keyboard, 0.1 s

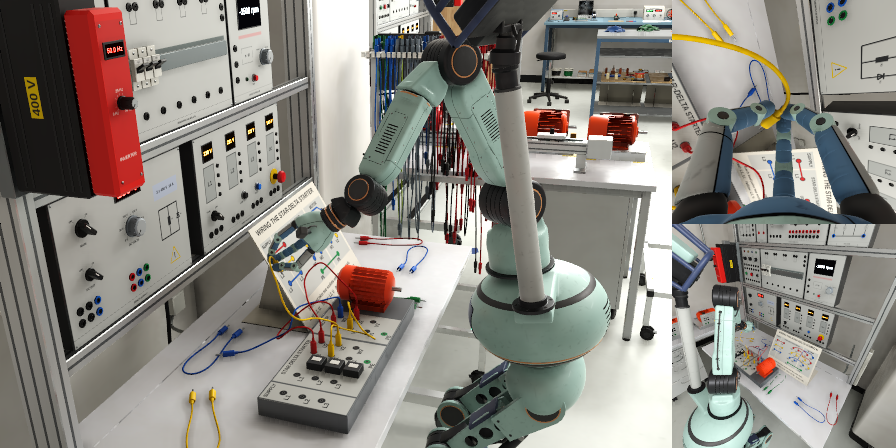R -154 610 1383, -81 58 5, -30 -49 82, 5, tips 0 -21 146, 5 0 147, -5 2 148. Base. Camera 881, -1 36 93, 100 3 0

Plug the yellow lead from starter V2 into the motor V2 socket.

> d11 r5 w4 k2 e8 j2 z13
